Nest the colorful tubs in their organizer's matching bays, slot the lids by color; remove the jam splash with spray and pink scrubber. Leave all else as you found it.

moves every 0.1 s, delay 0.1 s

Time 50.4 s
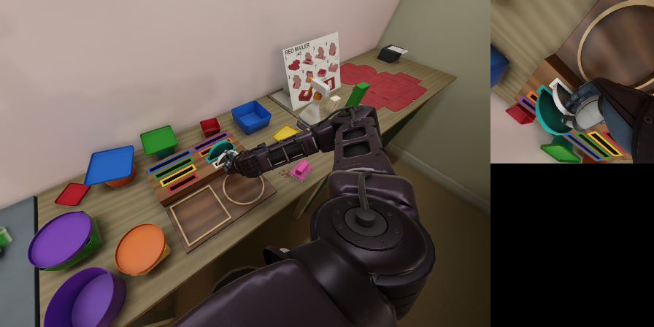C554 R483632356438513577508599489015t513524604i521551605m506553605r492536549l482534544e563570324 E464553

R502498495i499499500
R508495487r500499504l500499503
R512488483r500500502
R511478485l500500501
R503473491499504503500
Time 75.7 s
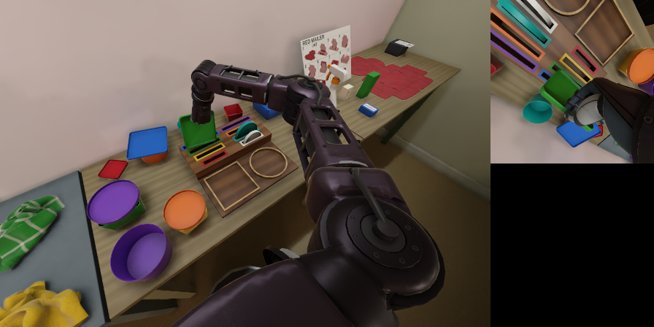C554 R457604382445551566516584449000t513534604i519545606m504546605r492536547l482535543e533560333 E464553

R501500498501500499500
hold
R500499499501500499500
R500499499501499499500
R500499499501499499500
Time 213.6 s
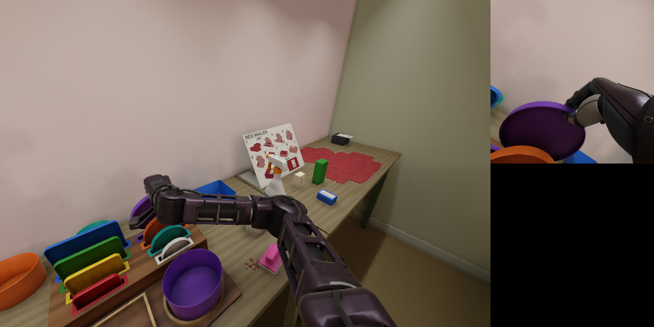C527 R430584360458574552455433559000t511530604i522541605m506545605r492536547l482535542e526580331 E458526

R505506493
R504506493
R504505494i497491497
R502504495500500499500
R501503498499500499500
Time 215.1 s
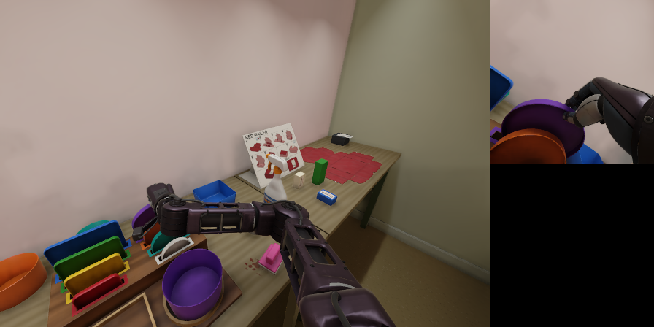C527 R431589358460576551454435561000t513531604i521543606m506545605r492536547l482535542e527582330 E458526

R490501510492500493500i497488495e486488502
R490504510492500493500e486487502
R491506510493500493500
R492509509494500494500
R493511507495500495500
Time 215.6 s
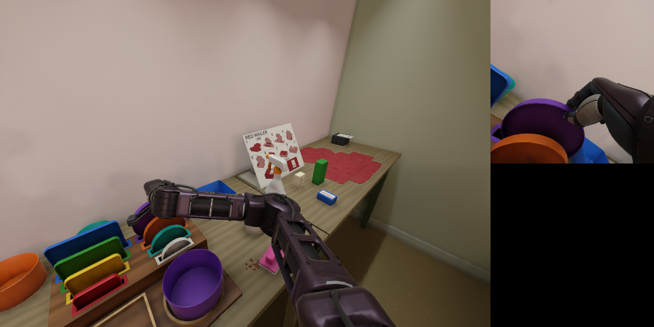C527 R427592363469586540448449568000t512531604i519543606m506544605r492536547l482535542e521578331 E458526

R495514504496500497500
R497514502498500498500
R499509500
R500503499
hold
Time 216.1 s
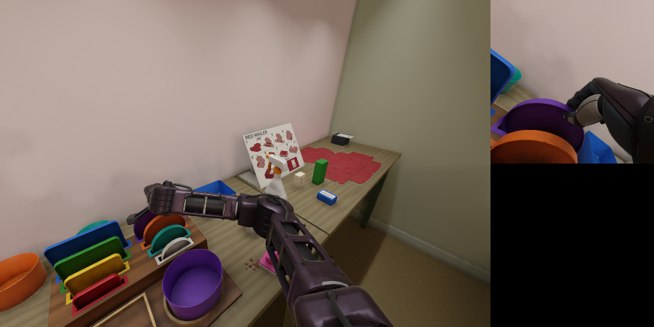C527 R425598366474590535445456571000t512531604i519543606m506544605r492536547l482535542e517578330 E458526

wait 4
R500498499
hold
hold
hold
Rt502508498i499494498m499496498
Rt501500500i500499500m500499500
Rt500498500i500502500m500502500
Rt500496500i500506501m500504500
Rt500491499i500512499m500511499r500500501l500500501
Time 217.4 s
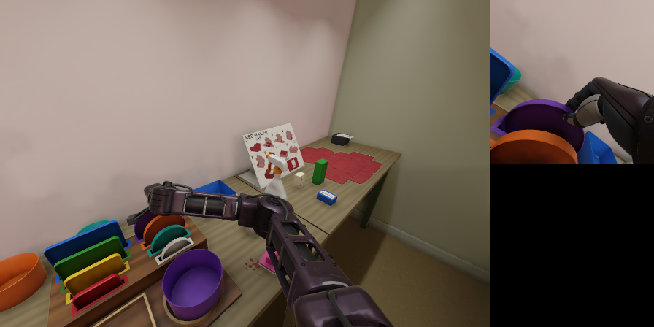C527 R425598366473590535445456571005t512528605i519545606m506546605r492536547l482535542e517579330 E458526

Rt501490499i500513498m500511500r500497503l501498504
Rt501495499i500511498r500498505l500499503
Rt500499500i501505499r500499503l500499505
Rt500502500r500500502
Ri501499500r500501503l501499503
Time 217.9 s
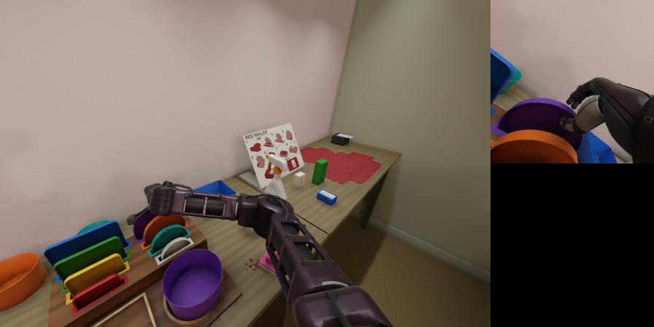C527 R425598366473590535445456571025t513520604i519558605m506557605r492534551l482533547e517579330 E458526

R501498498l501500502
R503494495r500500503
R504487494l500500501
R503480495
R501475497
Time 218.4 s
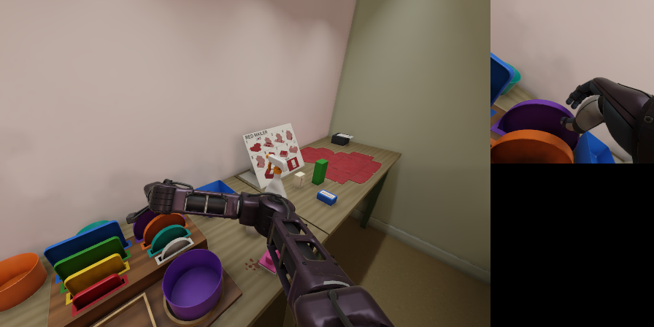C527 R426595364473590536445456571023t513521604i520557605m506557605r492534555l482533550e518578330 E458526

R501473498
R501478498
R500487498
hold
hold
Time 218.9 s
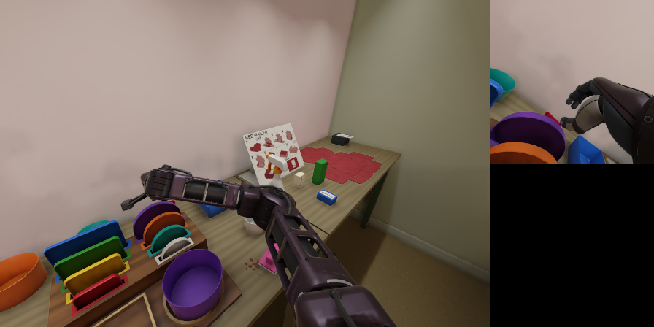C527 R426585364473590535445456571023t513521604i520557605m506557605r492534555l482533550e517573331 E458526

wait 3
Rt500497501i500505502m499502501r500499501
Rt500487502i500515502m499510502r500498510l500499503
Rt500477501i498522501m499520502r498510534l501500521
Rt500473498i498525497m499525500r497534545l498520538
Rt500480497i498518497m498520499r497555534l493549533
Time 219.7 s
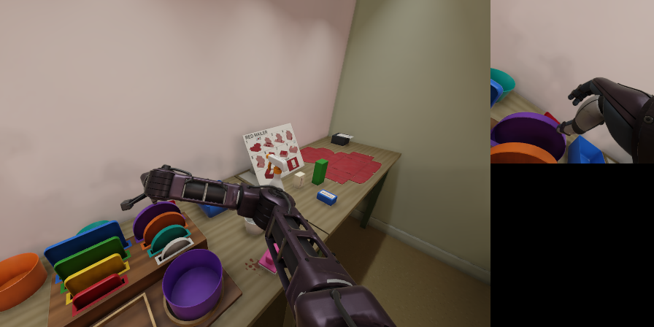C527 R426586364473590535445456571056t513505606i519576607m505572607r491535579l483531564e517573331 E458526

Rm499514498r499542514l493552514
Rr500526500l497533499
Rm500503499r501510498l500512496
R502500500t500509501i500495501m500494499r500497499l501494502
R509503505499499500500t500516501i500488501m500488500r500490499l501490504
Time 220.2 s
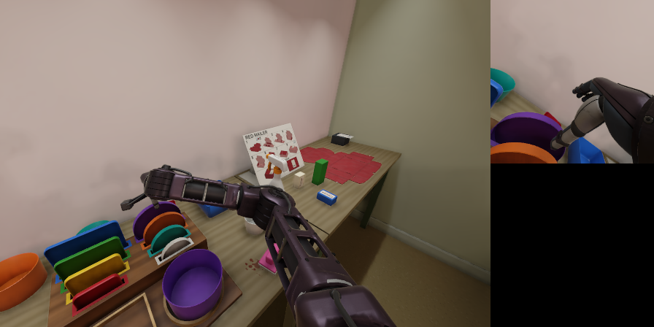C527 R426586364473590535445456571080t513490603i518589604m504589605r489588603l476584588e517573331 E458526

R519507512499498499500t500515501i500486501m500488500r500489500
R530511521498496498500t500512500i500488500m500487500r500489500l500487501e533499502
R539515527497495498500t500513500i500488500m500488500r500488500l500487500e540498501
R545517531497494498500t500513500i500489500m500488500r500488500l500489500e543498499
R548519534497494497500t500510500i500488500m500488500r500488500
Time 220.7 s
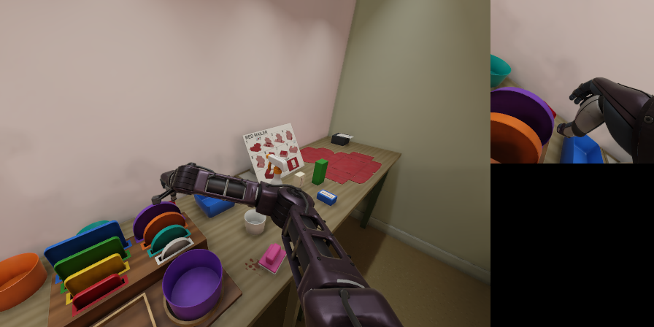C527 R439591373474591531440460569044t513512605i518569605m504569605r489569602l477564592e528573332 E458526

R548519535497493497500t500502500i500499500m500499500r500495500l500501500
R548519535497493497500t501508498i500496499m500498499r500495500l500499500
R549519534497494497500t500501500m500499500
R548519534497494497500t500508498i500493499m500496499
R542517530498495497500t499499501i500498501m500497501
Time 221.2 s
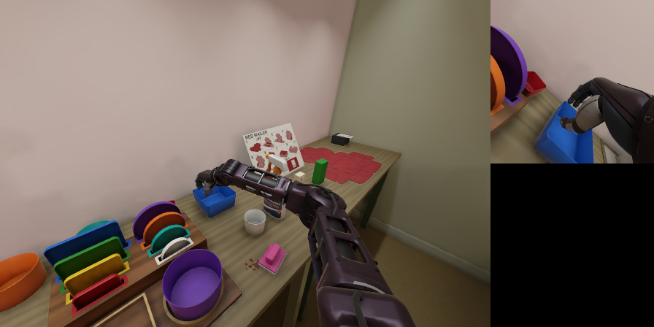C527 R463601391476594523431467564027t513521604i518560605m504562605r489560602l477561592e545573330 E458526

R535514525498495498500t500503499i500499500m500499500
R526510518499496498500t501510498i500496499m500498500
R518506512499497499500t500497500i500500501m500498500
R509503505i500501500
Rt499492502i500502501
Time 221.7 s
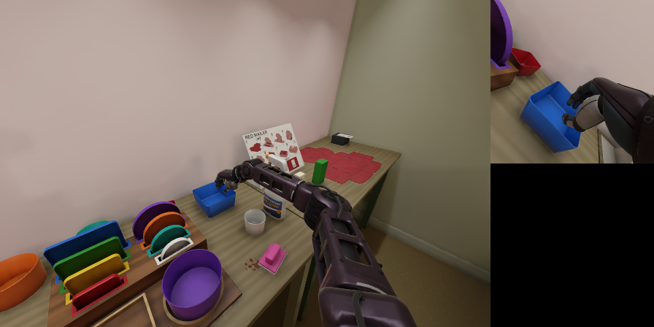C527 R477607401476595518426470560020t513525603i518557605m504559605r489559602l477561592e548573329 E458526

Rt500497501i500501500
hold
hold
R499510498500500499500
R498522498
R497531499
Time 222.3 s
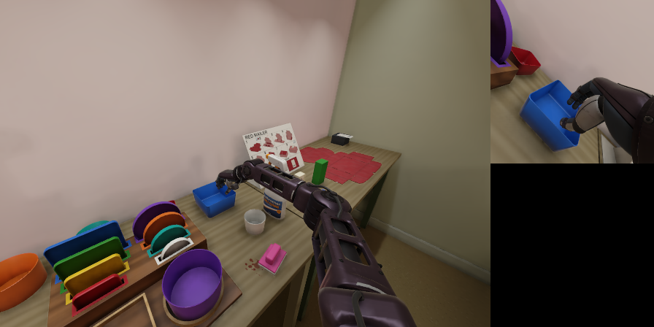C527 R478608401477596518425471560026t513520605i518559605m504558605r489559602l477561592e548574329 E458526

R497532500
R498527501e493509500
R498521501
R499511500
hold
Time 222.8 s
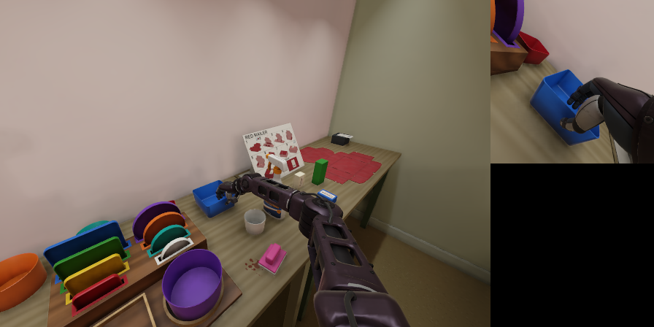C527 R477622402477596518425471560025t513520605i518559605m504558605r489559602l477561592e545579329 E458526

hold
hold
Rt500505500i500494500m500495500r500495500l500495500
hold
Rt500505500i500494500m500495500r500494500l500495500
Rt500504500i500494500m500495500r500494500l500495500
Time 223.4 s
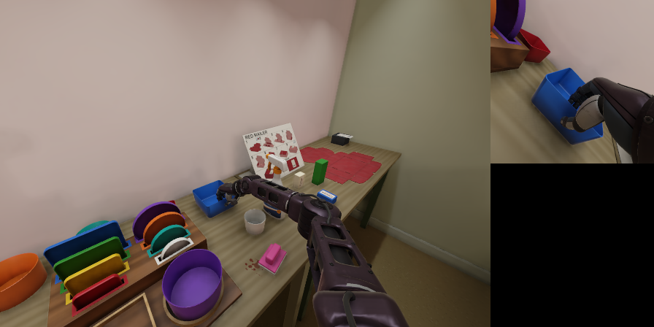C527 R477624402477596518425471560018t513523605i518554606m504555605r489556602l477557592e544580329 E458526

Rt500504500i500494500m500495500r500494500l500494500
Rt500504500i500494500m500495500r500494500l500494500
Rt500505500i500494500m500495500r500494500l500494500
Rt500505500i500494500m500495500r500494500l500494500
Rt500505500m500495500l500495500
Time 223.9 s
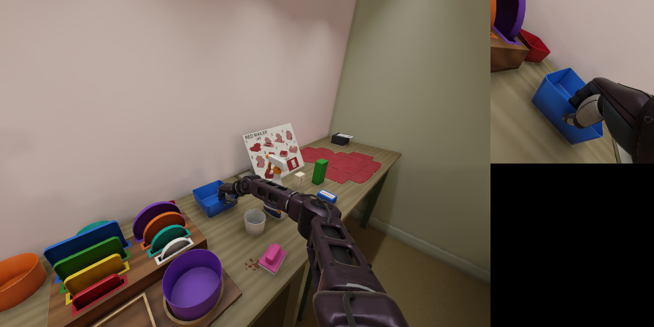C527 R477624402477596518425471560005t513529605i518546606m504548605r489547603l477549592e544580329 E458526

Rt500504498i500495498m500500499r500494500l500494500
Rt501513495i499492497m500499499
Rt502521491i499489495m500497498
Rt503524489i499489495m500496498
Rt503525489m500496498r501495497l501498499
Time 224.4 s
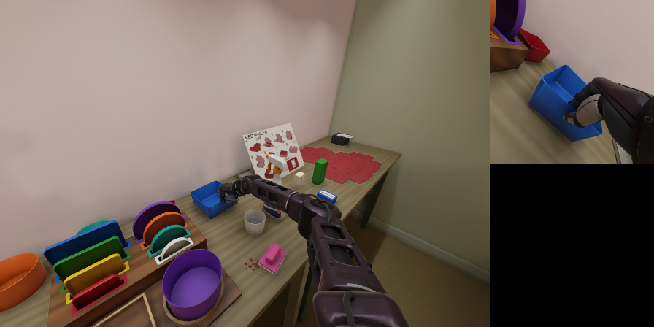C527 R477624402478596518425471560000t512530605i518542605m504543604r489540603l476542592e544580329 E458526

hold
Rt503524490
Ri496488495
R500497498
R499488498i497486494
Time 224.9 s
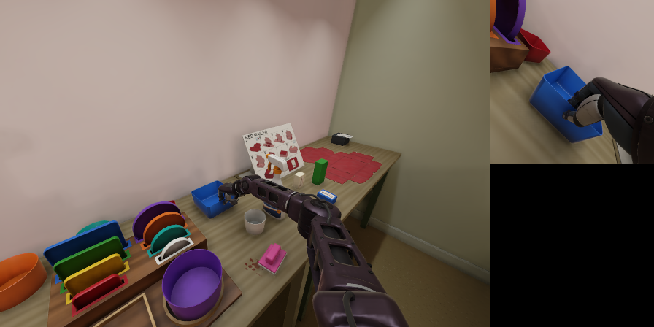C527 R477624402478596518425471560000t514532604i519544606m503542604r489539602l477540591e544580329 E458526

R499476496501499500500
R498466491501497500500t501522490r501499500
R496460485501494500500r501497499
R493453476500490501500
R491448470500487501500
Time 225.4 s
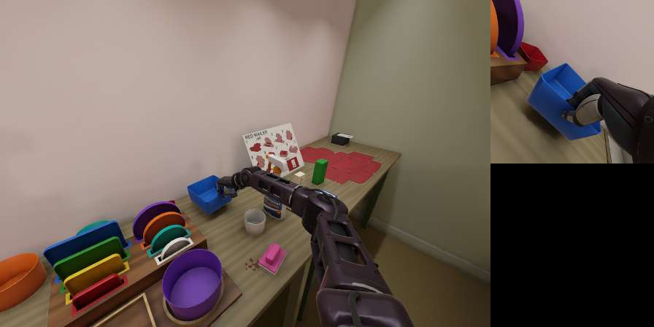C527 R476612399477596518423471557000t515531605i523542605m503542603r489540603l477540592e548575329 E458526

R490444467500485500500i493486494r501495498l502499500
R489442465500484500500
R488443464500483500500e502479501
R487445462500483500500t500523490i497486494l499500500e498480502
R486450457500481500500
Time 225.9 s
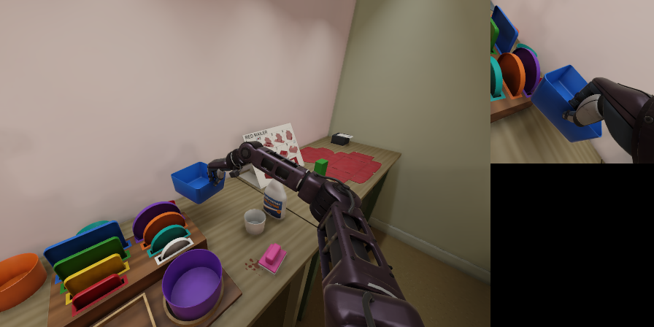C527 R471586384474596512411471537000t514532605i518543606m503542603r489538603l479540592e551567328 E458526

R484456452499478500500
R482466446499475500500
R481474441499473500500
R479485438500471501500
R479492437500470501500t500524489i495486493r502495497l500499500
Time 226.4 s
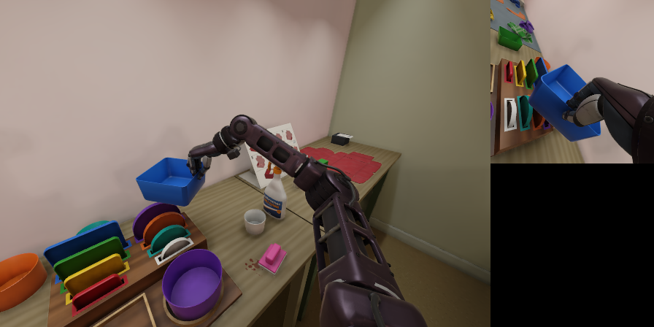C527 R463567360472596501404472502000t514531605i521542605m503541603r488539603l477540592e548561330 E458526

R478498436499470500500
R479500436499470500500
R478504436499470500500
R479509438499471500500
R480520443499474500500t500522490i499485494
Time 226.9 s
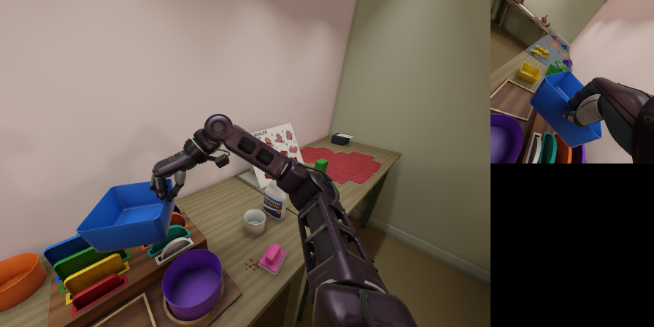C527 R453566329475596488415472456000t513532604i518544606m503542603r489538602l477539592e538563332 E458526

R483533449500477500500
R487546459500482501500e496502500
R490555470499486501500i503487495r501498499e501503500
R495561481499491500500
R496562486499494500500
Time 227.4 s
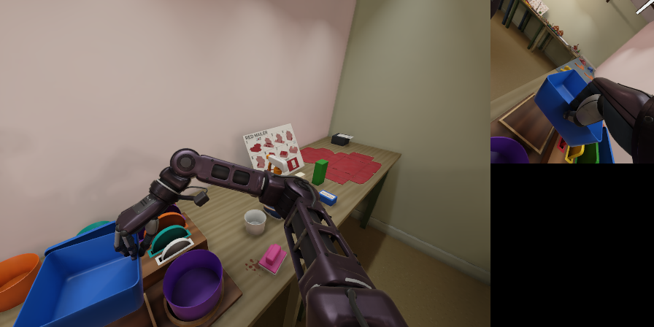C527 R446584307481596480436472428000t513532604i516544606m503541603r489537602l477539592e531567333 E458526

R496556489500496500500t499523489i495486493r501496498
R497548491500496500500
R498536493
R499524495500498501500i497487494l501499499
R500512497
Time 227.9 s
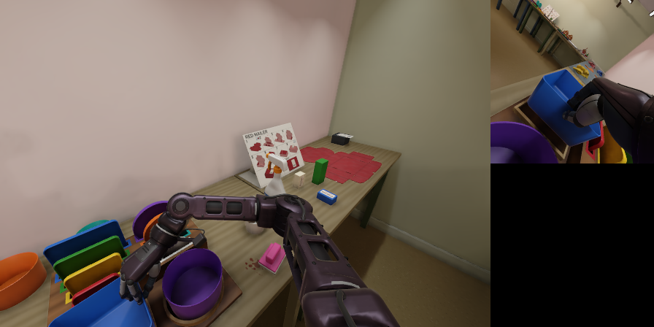C527 R445609302483596477442472423000t514532604i519543606m503542603r489539603l477540592e529579331 E458526

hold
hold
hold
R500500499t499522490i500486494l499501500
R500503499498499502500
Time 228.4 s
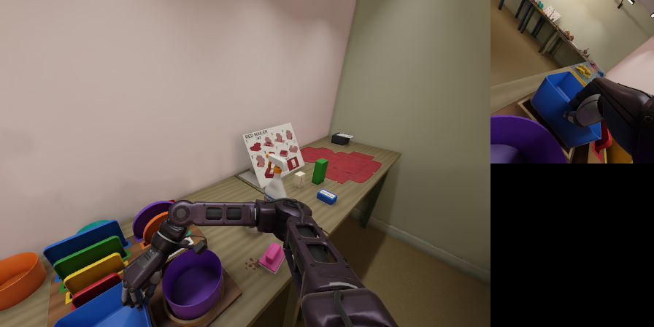C527 R445612301483596477443471423000t513532604i516544606m503542603r489538602l478539591e529581330 E458526

R500505500497498504500
R500505500497498504500i494485493l501499500
R500505500498499503500
R501506499499499502500
R501506499499499502500i498487494l501499499
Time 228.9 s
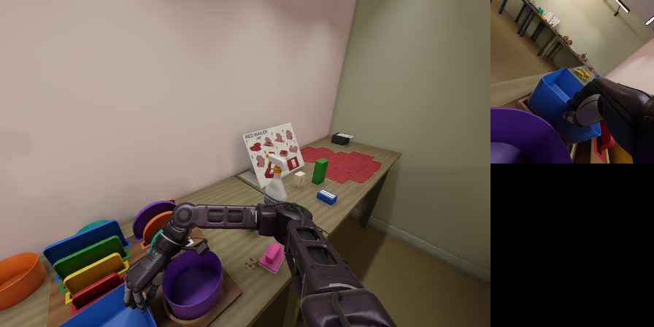C527 R445615301479594473446466423000t513531604i518543606m503542603r489539603l477540592e530584329 E458526

R501506500498499502500i500487495l499500500
R500505500498499502500i498486494
R500505499i493483492
R500505498
R500506499t500523490i499486494
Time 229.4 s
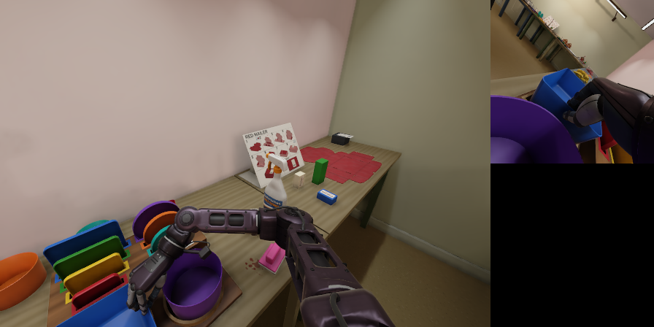C527 R445618302477593471448463423000t513532604i518543606m503542603r489538602l477540592e530587329 E458526

R500506499
R500499499
Ri502489495r502495497
hold
Ri501487495r501496498
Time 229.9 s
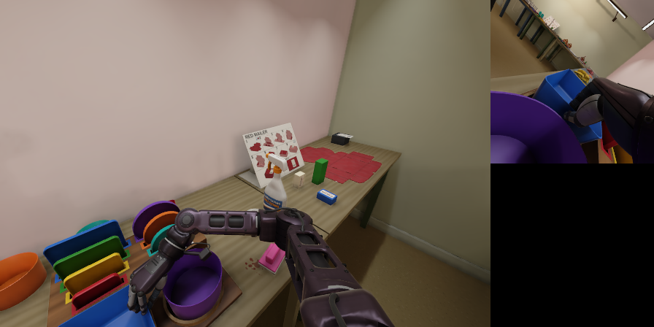C527 R445619302477593471448463423000t512532604i515544606m503542604r489539602l477540592e530587328 E458526

Ri498483493r500497498
hold
hold
R500500498i499486494r501495498
R500502498501499500500
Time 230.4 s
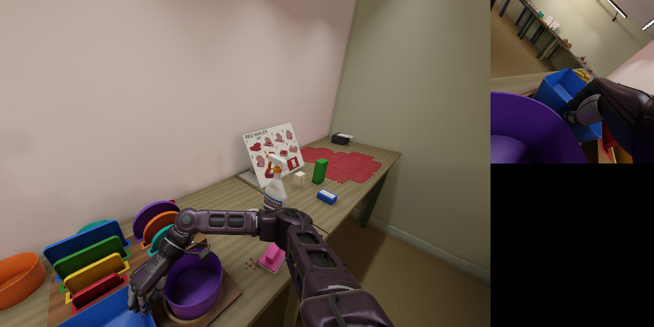C527 R445619302477593471448463423000t512532604i517544606m503542604r489539602l477540592e530587328 E458526

Ri497484493
R500502498i494482491
hold
Ri496483492
Ri499485494r502496498
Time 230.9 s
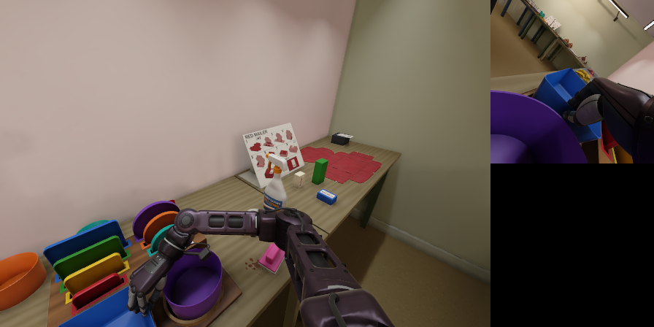C527 R445619302477593471449464422000t513532604i518543606m503542603r489538602l477540592e530587329 E458526

R500500499
hold
Ri502488495r501496498
R499499499
hold
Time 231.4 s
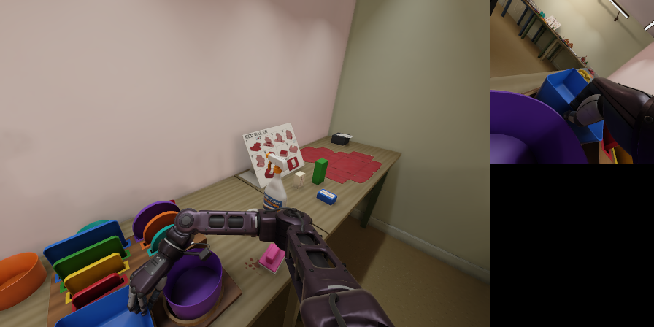C527 R445619302478593472449464422000t512533604i515544606m503542604r490538602l477540592e530587328 E458526

Ri499484493r501497498
hold
R500500499t499515494i499488495r501498499
Rt500504499i501495499m500499500r500499500
Rt501499500i502501500m500501500r500501500l500501500
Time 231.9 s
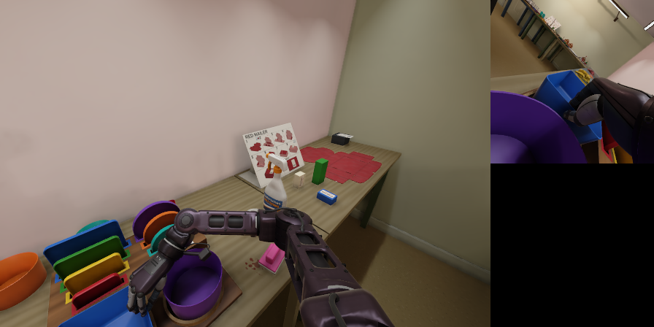C527 R445619302477593471449464422000t513533604i516544606m503542604r490539602l477540592e530587328 E458526

Rt500497500i501504500m500503500r500504500l499504500
Rt500495500i501507500m500506500r499506500l500506500
Rt499488500i501514500m500513501r500517500l499516500
Rt499491500i500510499m500511501r500514500
Rt499495500i500505499l500509500
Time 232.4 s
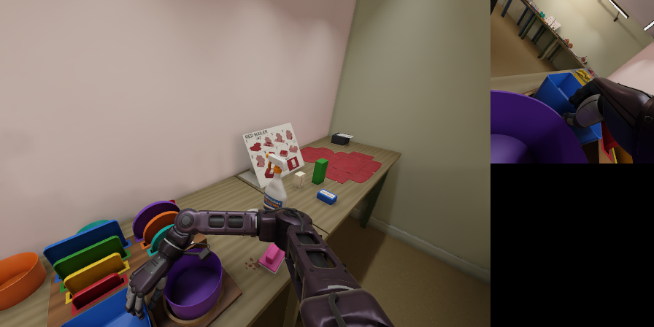C527 R445619302477593471449464422011t513527605i518553606m503549604r489546603l476547592e530587328 E458526

Ri499500499r500504500l501505500
hold
R500498500i500499500
R501491501
R502483502
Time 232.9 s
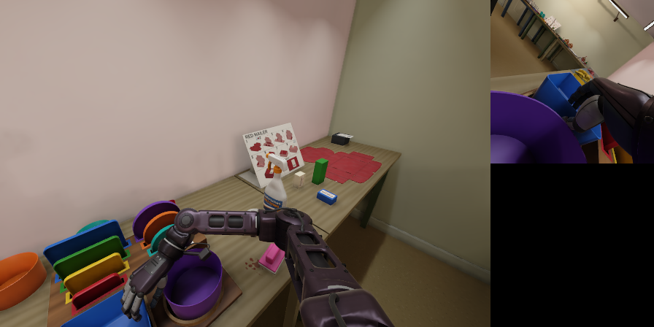C527 R445619302477593471449464422022t512522604i518557605m503556605r489557603l477558592e530587328 E458526

R502476501
R501472500
R501470499
R501473499
R500483499
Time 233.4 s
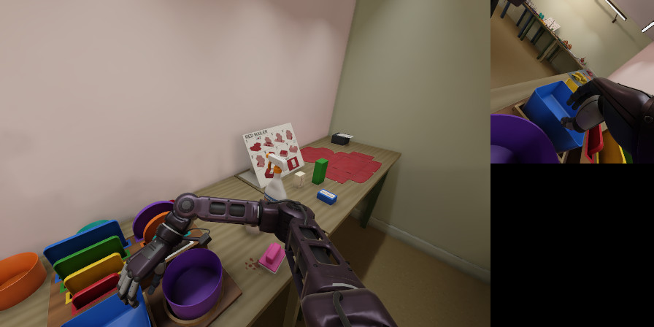C527 R446606303477593472449464422022t512522604i518557605m503556605r489557603l477558592e530583330 E458526

hold
hold
hold
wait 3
R500501499
hold
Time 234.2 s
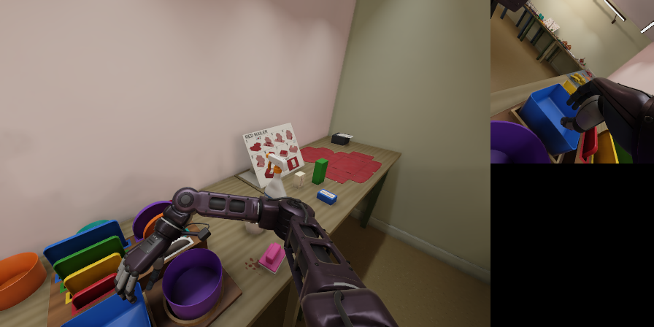C527 R446604303477593471449464422022t512522604i518557605m503556605r489557603l477558592e530581330 E458526

hold
hold
B500501500
B502509500
B504522500
B507536500
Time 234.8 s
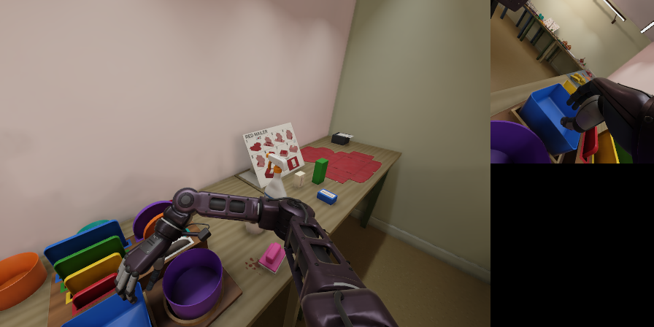C527 R445604303477593471449463422022t512522605i518557605m503556605r489557603l477558592e529581330 E458526

B509546500
B511554499
B511558499
B511558499
B510552500
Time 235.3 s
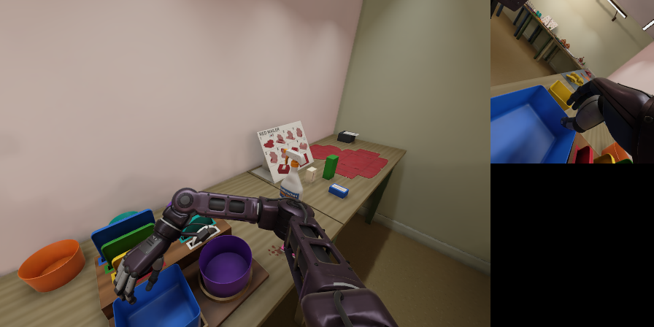C527 R445604302477593471449464422022t512522605i518557605m503556605r489557603l477558592e529581330 E458526

B509543500
B506533500
B504519499
hold
hold
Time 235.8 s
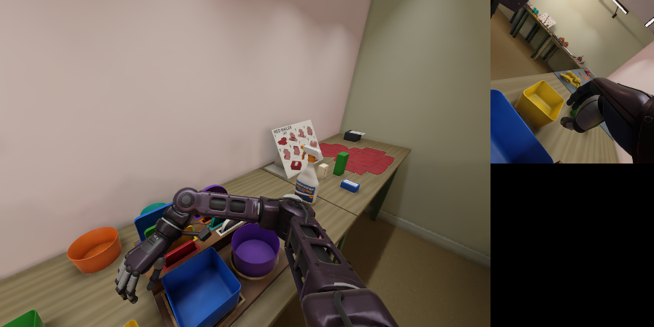C527 R446604303478593471449464422022t512522605i518557605m503556605r489557603l477558592e531581331 E458526

hold
hold
hold
hold
hold
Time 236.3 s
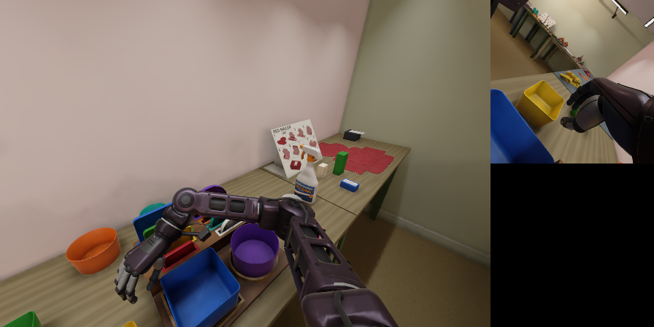C527 R446604303477593471449464422022t512522605i518557605m503556605r489557603l477558592e530581330 E458526

hold
R493500503500505500500
R484500507500512499500
R475501511501519499500
R470501515501523499500
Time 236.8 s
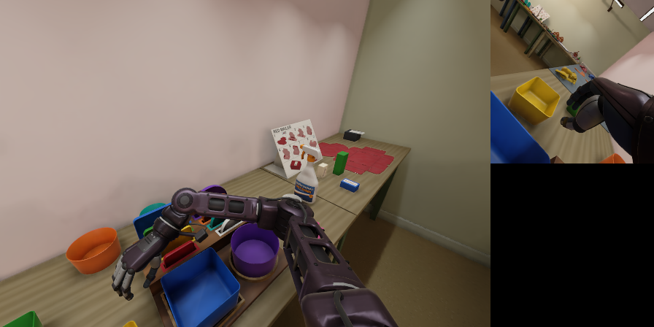C527 R442604305475593474441464428022t512522605i518557605m503556605r489557603l477558592e529581330 E458526

R466501517501526499500
R463501519501529499500
R460501520501530499500e484488502
R461502519500530499500e481485502
R461502519500530499500e477485501
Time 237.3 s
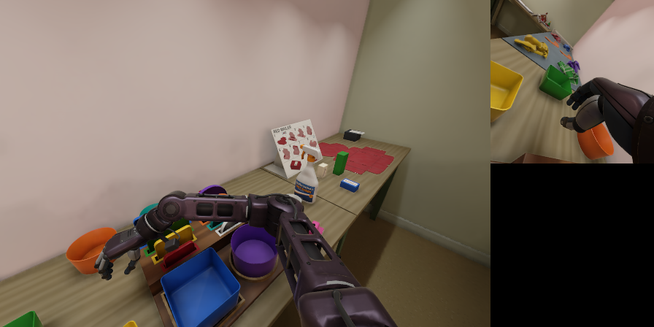C527 R424605315469594488414467461022t512522605i518557605m503556605r489557603l477558592e524578331 E458526

R461501519500530499500e471491498
R460500520500530499500e466496495
R460501519500530499500e463501492
R460501520500531499500e460503489
R461501519500530499500e457503486
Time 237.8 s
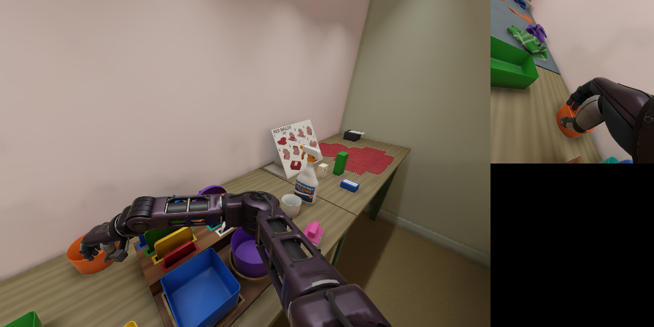C527 R405607325469595502405469508022t512522605i518557605m503556605r489557603l477558592e509574329 E458526

R465500517500527499500
R470500514500523499500
R477500511501517500500
R485500507501512500500
R493500504
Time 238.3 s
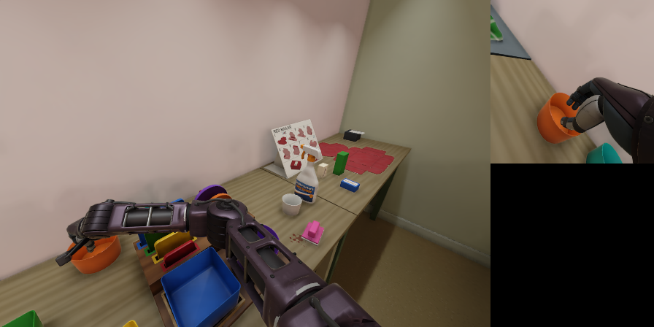C527 R391606333474596513414471542022t512522605i518557605m503556605r489557603l477558592e491575322 E458526

R497500501500503500500
hold
R500500498
hold
R500505499t500498500i500502500m500502500r500502499l500502500
R500515499
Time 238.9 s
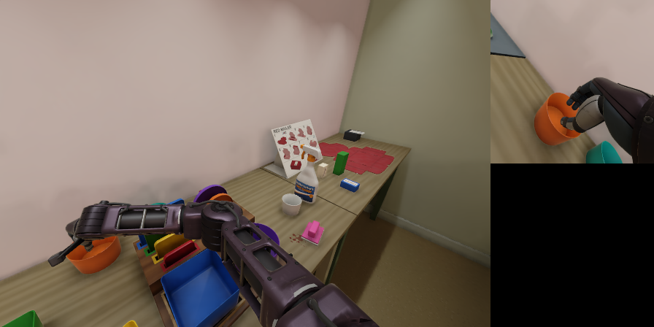C527 R389607334474596514416471546022t512522605i518557605m503556605r489557603l477558592e488575321 E458526

R499526499r500502500l500502500
R499531500
R498531501
R499526501
R499517501
